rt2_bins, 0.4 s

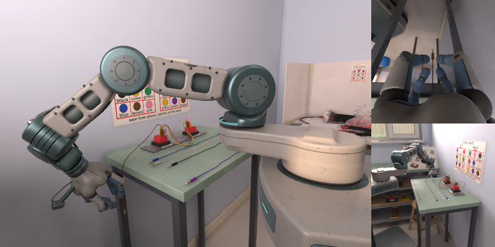R 608 -75 757, -23 -50 -84, 40 -83 38, 28, tips 0 -24 158, 24 0 158, 0 23 157, -24 0 157. Base. Camera 239 434 1120, 22 -95 -22, -98 -22 -4

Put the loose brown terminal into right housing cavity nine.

0 120 113 107 125 129 130 225 128 133 128 123 128 128 128 124 128 131 128 129 128 128 128
